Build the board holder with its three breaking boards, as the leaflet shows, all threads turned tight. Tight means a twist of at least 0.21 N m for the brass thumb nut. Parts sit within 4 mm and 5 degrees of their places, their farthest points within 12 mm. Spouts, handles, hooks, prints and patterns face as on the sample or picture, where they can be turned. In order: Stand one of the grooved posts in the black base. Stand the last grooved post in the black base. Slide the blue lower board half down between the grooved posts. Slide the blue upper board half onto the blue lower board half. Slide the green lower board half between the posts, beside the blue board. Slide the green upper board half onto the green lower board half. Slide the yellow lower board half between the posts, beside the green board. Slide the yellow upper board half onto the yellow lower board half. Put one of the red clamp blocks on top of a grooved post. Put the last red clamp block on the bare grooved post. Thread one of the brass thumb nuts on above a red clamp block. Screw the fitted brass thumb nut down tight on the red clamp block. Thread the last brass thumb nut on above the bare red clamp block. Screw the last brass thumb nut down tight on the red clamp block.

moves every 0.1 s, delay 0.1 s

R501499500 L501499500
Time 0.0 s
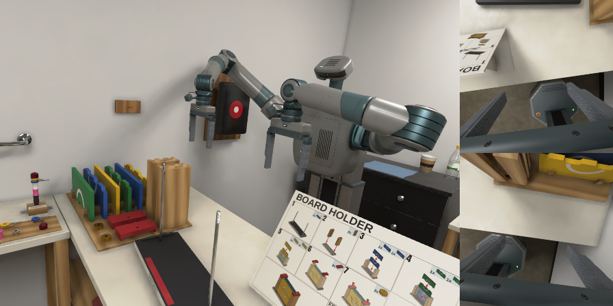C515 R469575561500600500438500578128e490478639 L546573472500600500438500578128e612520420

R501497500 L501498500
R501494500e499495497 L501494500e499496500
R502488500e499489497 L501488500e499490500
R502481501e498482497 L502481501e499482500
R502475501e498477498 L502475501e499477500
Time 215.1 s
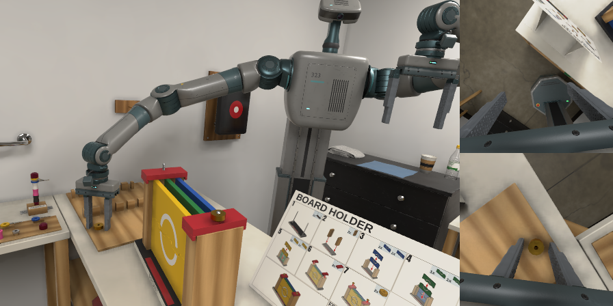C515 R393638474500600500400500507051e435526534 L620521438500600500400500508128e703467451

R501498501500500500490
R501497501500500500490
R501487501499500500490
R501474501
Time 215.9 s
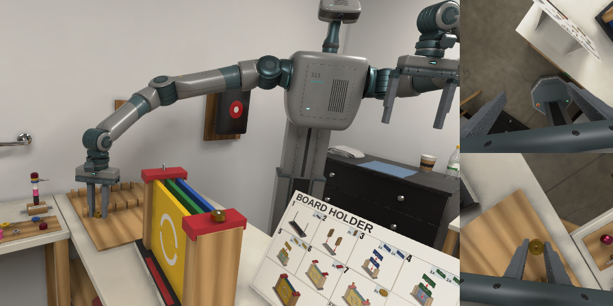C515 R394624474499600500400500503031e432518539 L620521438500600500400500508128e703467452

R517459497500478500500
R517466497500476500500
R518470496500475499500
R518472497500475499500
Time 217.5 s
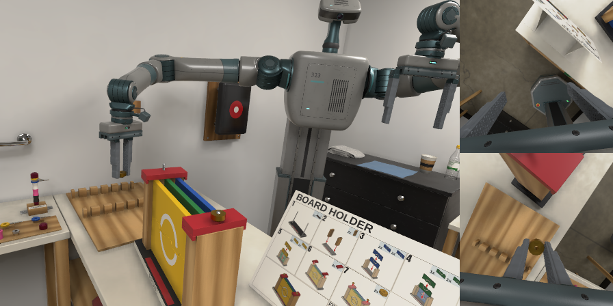C515 R415585468499600500454500411031e428497550 L620521438500600500400500508128e703467451

R518472497500475500500
R518472497500475500500
R518472497500475500500
R518473497500475499500
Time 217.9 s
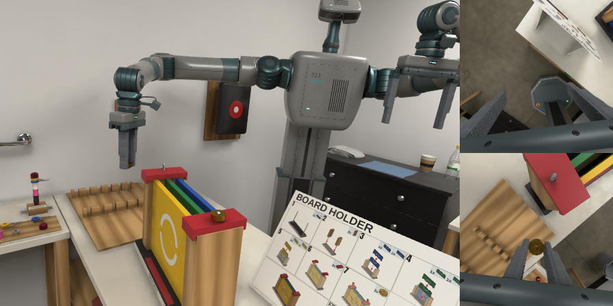C515 R421576466499600499481499402031e428495551 L620521438500600500400500508128e703467451

R518476496501475499500
R518479496500475500500
R518484496500475500500
R517487497500475500500
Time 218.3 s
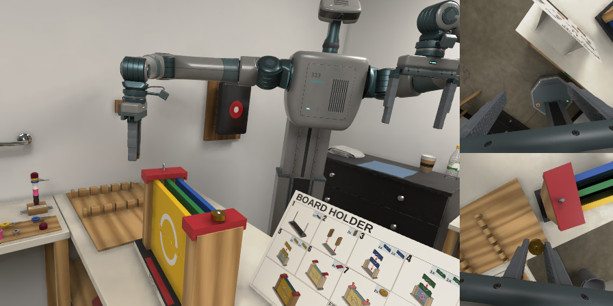C515 R426569464500600500509500400031e428495550 L620521438500600500400500508128e703467451

R518490497500475500500
R518492497500475500500
R518493497500475500500
R518493496500475500500
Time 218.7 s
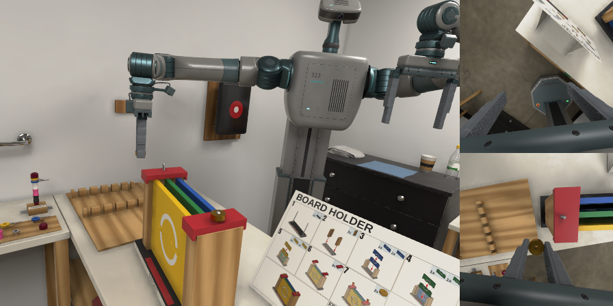C515 R432566463500600500538500407031e428495549 L620521438500600500400500508128e703467451

R518493496500475500500e500503490
R518494496500475500500
R518494497500475500500
R518495497500475500500
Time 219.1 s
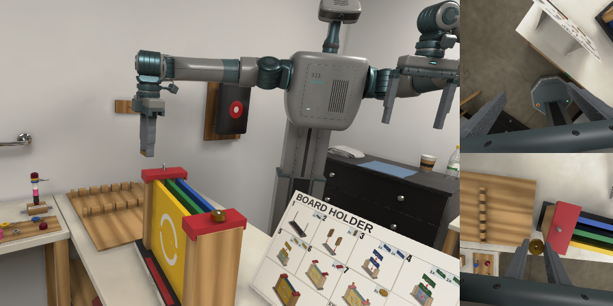C515 R437564461500600500562500422031e428496546 L620521438500600500400500508128e703467451

R518497497500475500500
R518498496500475500500
R518499496500475500500
R518500497500475500500
